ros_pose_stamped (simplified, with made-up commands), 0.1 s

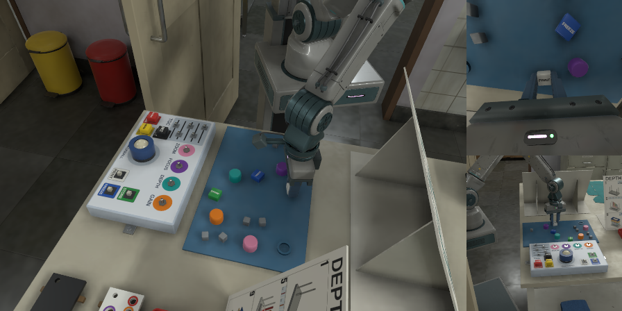R 500 -174 15, 0 0 -100, -99 15 0, 24. Camera 959 -401 645, -67 12 -73, 17 99 1
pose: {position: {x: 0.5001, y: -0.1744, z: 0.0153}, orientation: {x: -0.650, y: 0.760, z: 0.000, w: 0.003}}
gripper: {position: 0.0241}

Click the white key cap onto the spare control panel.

pose: {position: {x: 0.4982, y: -0.1795, z: 0.0247}, orientation: {x: -0.659, y: 0.752, z: 0.000, w: 0.003}}
gripper: {position: 0.0004}
